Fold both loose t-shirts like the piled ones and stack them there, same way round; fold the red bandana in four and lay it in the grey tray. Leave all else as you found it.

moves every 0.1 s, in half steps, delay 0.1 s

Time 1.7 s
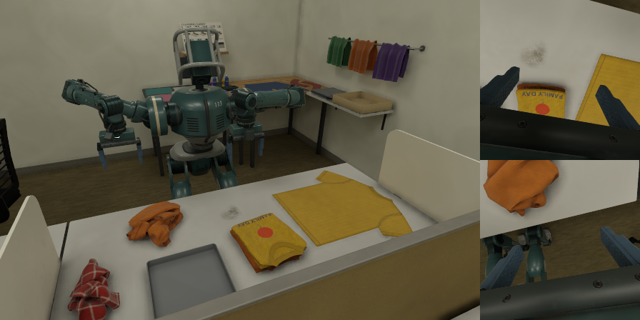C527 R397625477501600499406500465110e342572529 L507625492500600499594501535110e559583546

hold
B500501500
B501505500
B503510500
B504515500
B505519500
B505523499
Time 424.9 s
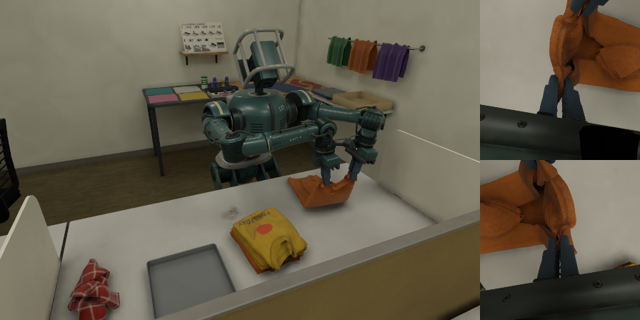C527 R580642472517599504523500403004e498601462 L604639477483598495474500596008e643606545

B469505500
B455508500
B447509501
B446510501
B451509501
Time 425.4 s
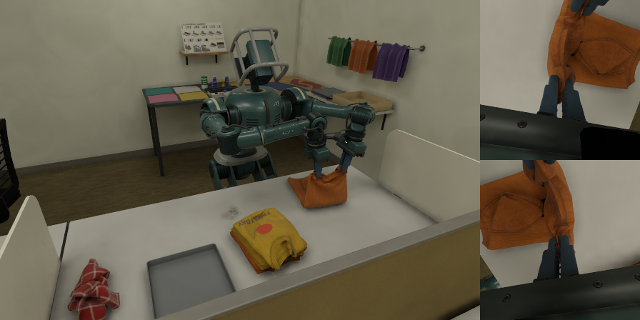C527 R576642489517599504523500403004e493601479 L600639494483598496474500596008e639606562

B461507500
B475504500
hold
hold
hold
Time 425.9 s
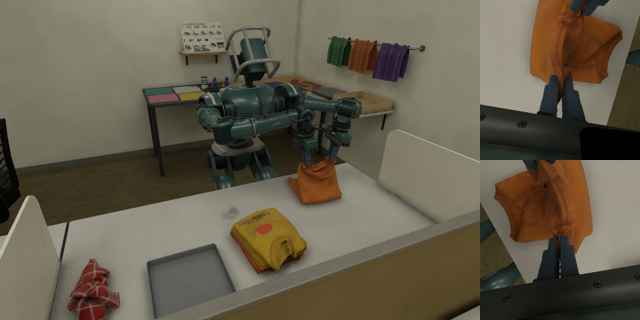C527 R571641507517599503523499403004e488601496 L595639512483598495473500596008e634606580

hold
hold
hold
hold
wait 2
R498498510495500498500 L495500522493500499500
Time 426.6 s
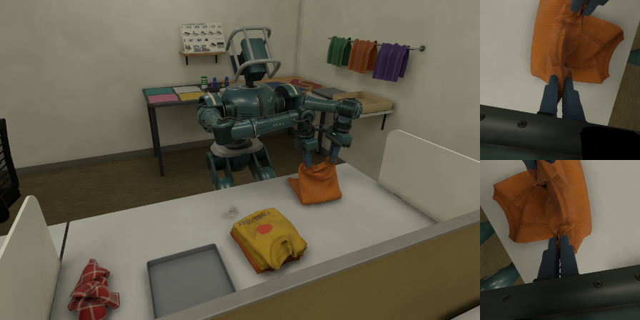C527 R571642506517599504523500403004e489601495 L595639511483598495473500596008e634606579

R495500522489500496500 L491500543488500497500
R491510535485500496500 L489512553483500497500
R489524540482500495500 L487526550483502497500
R487534541482500495500 L488536547482502495500
R487536541482500495500 L488538542482500495500
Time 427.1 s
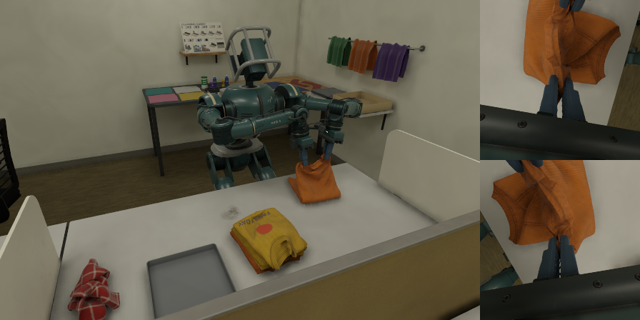C527 R569645513520598492523487404004e487601495 L592643522486598483474513596008e639608590

R490540537482500495500 L489542540483500497500
R490542533482500495500 L490546537483500497500
R491544530482500495500 L490548533482500495500
R492546526482500495500 L491550528482500495500
R494546520483500497500 L495550522483500497500
